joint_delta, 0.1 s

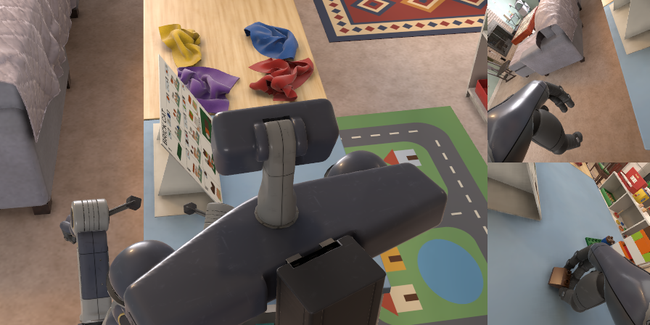R joints 33 31 -83 86 -4 -101 105, 461 -167 779, 0 0 -100, 51 -86 0, 10, tips 14 31 124, 22 70 126, 5 41 120, -10 43 56, -22 42 51. L joints 39 30 -46 114 15 -97 17, 483 200 963, -1 0 -100, -100 0 1, 43, tips 15 -18 124, 24 -76 125, 6 -75 125, -10 -41 66, -21 -39 60. Torso joints 604. Base. Camera -592 418 2138, 65 -37 -66, -51 -86 -1

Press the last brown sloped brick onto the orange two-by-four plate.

R504497497493497511498490t504523492i498475492m500501501r500499500l500500500 L500500500500500500500501t500501500i500500500r500500499l500500500 B500500500
